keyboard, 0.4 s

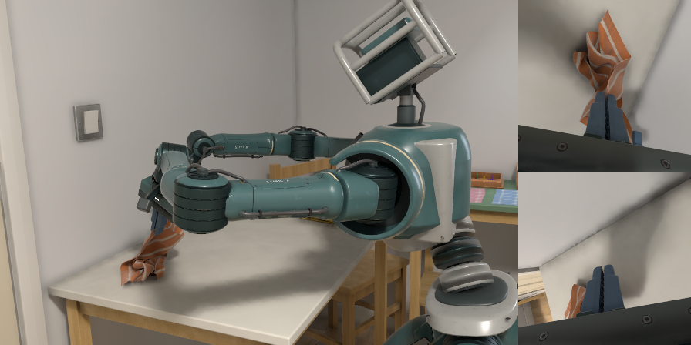R -279 338 1313, -57 82 -2, 53 39 75, 2. L -249 336 1130, -30 85 43, -75 -49 45, 2. Base. Camera 1237, -1 19 98, 100 4 0

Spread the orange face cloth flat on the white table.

R> d28 r36 w13 k5 e12 l2 L> d5 r33 w2 k3 q2 l1 x2
